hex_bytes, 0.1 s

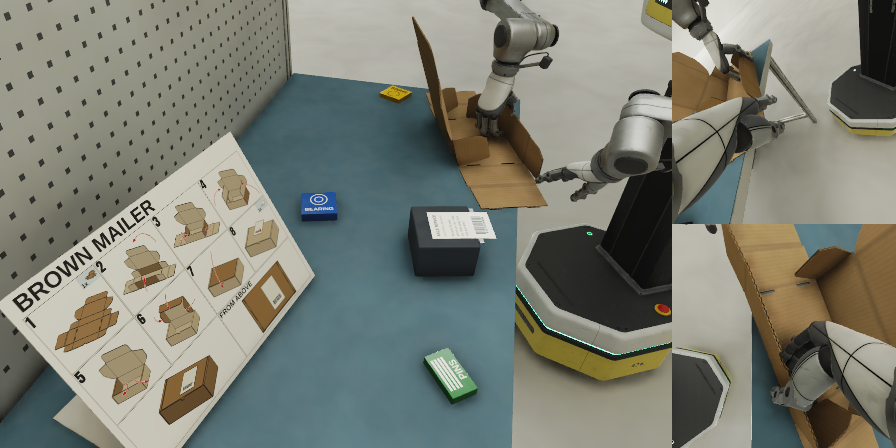R 432 663 1209, 41 85 34, -66 53 -53, 33, tips 14 23 133, 24 72 134, 6 73 132, -11 76 131. L 500 670 852, 0 100 -7, 15 -7 -99, 53, tips 26 -88 116, 37 -152 108, 6 -163 113, -24 -154 108. Base. Camera 1540, 0 63 77, 100 0 0

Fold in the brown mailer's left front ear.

800800800800800800B2680080080080080080080080080080080080089677B8207F880480C7D7800800800800800800800800800800800800800800800
